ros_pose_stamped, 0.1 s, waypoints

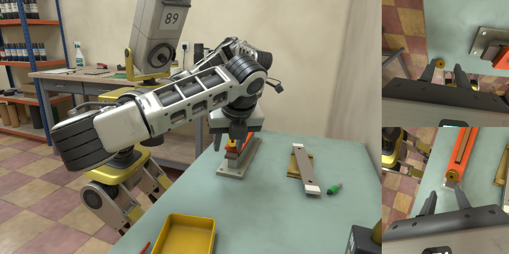R 361 -219 949, -20 46 -87, 91 42 0, 44. L 353 140 911, -21 4 -98, -22 -98 0, 44. Base. Camera 466 -777 1197, -32 89 -34, 94 33 -1
right_pose: {position: {x: 0.3610, y: -0.2194, z: 0.9487}, orientation: {x: -0.521, y: -0.814, z: -0.141, w: 0.216}}
right_gripper: {position: 0.0436}
left_pose: {position: {x: 0.3529, y: 0.1404, z: 0.9114}, orientation: {x: -0.989, y: 0.108, z: 0.105, w: 0.010}}
left_gripper: {position: 0.0443}
base: {forward: 0.0000, left: 0.0000, turn_left: 0.000}

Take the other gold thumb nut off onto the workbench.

right_pose: {position: {x: 0.3608, y: -0.2179, z: 0.9514}, orientation: {x: -0.549, y: -0.786, z: -0.166, w: 0.230}}
left_pose: {position: {x: 0.3486, y: 0.1427, z: 0.9097}, orientation: {x: -0.981, y: 0.154, z: 0.115, w: 0.015}}
base: {forward: 0.0000, left: 0.0000, turn_left: 0.001}
